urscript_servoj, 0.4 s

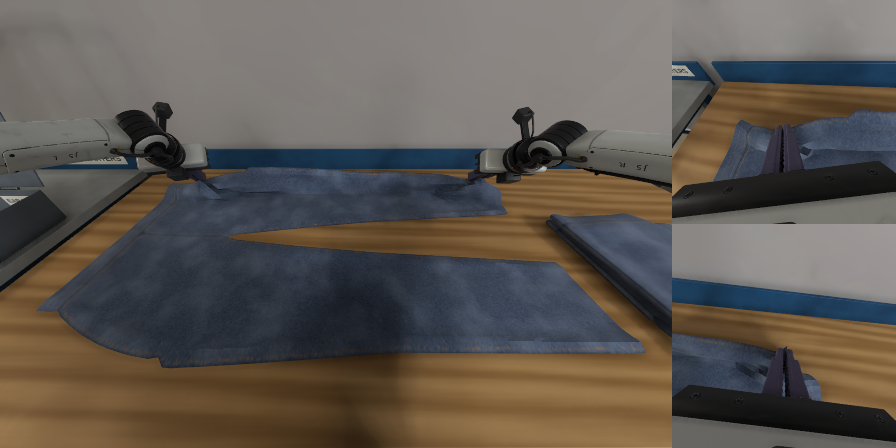R joints 110 48 -123 71 -102 34 40, 746 -403 77, 76 -6 -65, -7 -100 0, 5. L joints 111 43 -121 73 -110 47 59, 733 391 80, 69 20 -69, 27 -96 0, 2. Torso joints 213. Base. Head 0 40. Camera 156 0 391, 76 0 -64, 0 -100 0
servoj([1.9134, 0.8304, -2.1442, 1.2348, -1.7727, 0.5909, 0.6971]) # right
rq_move(245) # right
servoj([1.9307, 0.7576, -2.1169, 1.2783, -1.9170, 0.8259, 1.0238]) # left
rq_move(250) # left
set_torso([0.213])
set_base([0.000, 0.000, 0.0000])
set_head([0.0017, 0.6998])

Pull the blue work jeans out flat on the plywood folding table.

servoj([1.9161, 0.8332, -2.1389, 1.2349, -1.7674, 0.5972, 0.6889]) # right
rq_move(255) # right
servoj([1.9331, 0.7584, -2.1148, 1.2780, -1.9146, 0.8302, 1.0191]) # left
rq_move(255) # left
set_torso([0.256])
set_base([0.000, 0.000, 0.0004])
